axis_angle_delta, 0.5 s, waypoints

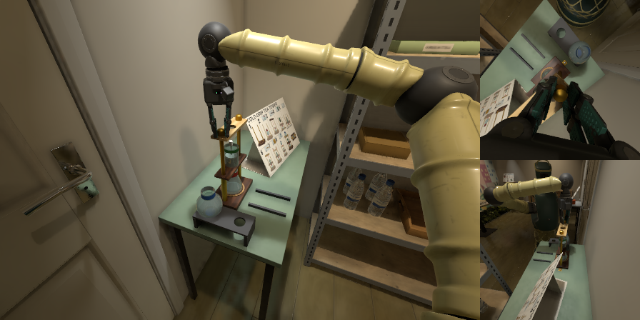R 700 26 1026, 0 0 -100, -8 100 0, 23. Head -3 33. Camera 139 -5 1273, 84 -4 -54, -5 -100 0

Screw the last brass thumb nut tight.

position: 0.0 0.1 0.0; rotation: 0.00 0.00 -1.00 61.3; gripper: 0.0
